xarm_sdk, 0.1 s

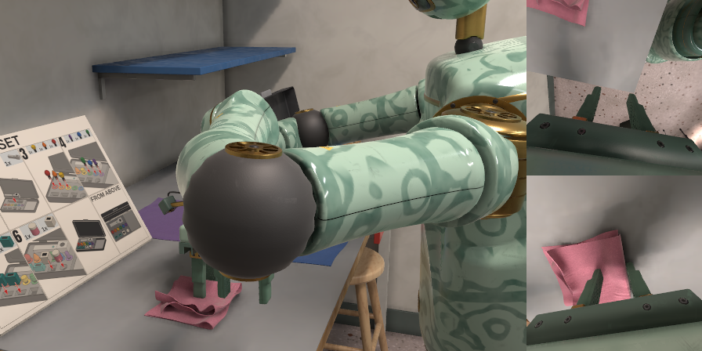R 519 33 14, 0 7 -100, -1 -100 -7, 40. L 369 242 131, 0 0 -100, -100 1 0, 45. Base. Camera 135 863 469, 30 -91 -27, -95 -31 -1
right.set_servo_cartesian([519.4, 33.1, 14.3, -175.7, -0.2, -0.3])
right.set_gripper_position(313)
left.set_servo_cartesian([368.7, 242.2, 131.0, 179.8, 0.1, -90.3])
left.set_gripper_position(346)
base.move(0.0, 0.0, 0.0)

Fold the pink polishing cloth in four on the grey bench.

right.set_servo_cartesian([519.4, 36.0, 13.7, -175.2, -0.6, -0.3])
right.set_gripper_position(274)
left.set_servo_cartesian([368.9, 242.5, 130.9, 179.8, 0.1, -90.3])
base.move(0.1, 0.2, 0.0)
